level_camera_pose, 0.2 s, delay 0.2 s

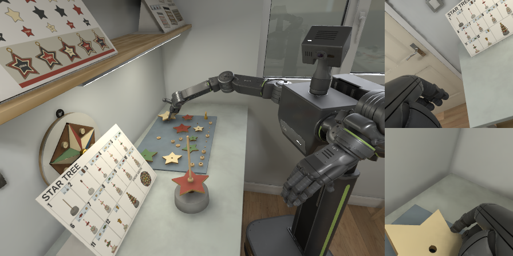R -175 657 1342, -40 91 5, 11 0 99, 47, tips 12 -1 105, 13 79 106, 6 36 56, -8 34 51, -18 33 46. L 223 358 346, 0 100 0, 99 0 15, 81, tips 13 10 103, 18 -89 104, 3 -90 105, -11 -90 102, -24 -88 86. Base. Camera 704, -2 49 87, 100 5 0
R456664586460591505511500599047t500500500i500500500m500500500r500500500l500500500 L556590337500600500599500515081t500500500i500500500m500500500r500500500l500500500 B500500500

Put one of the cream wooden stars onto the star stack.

R459648571459591500501500600032t500516501i501484501m500501497r500500498l500500498 L556590336500600500599500515081
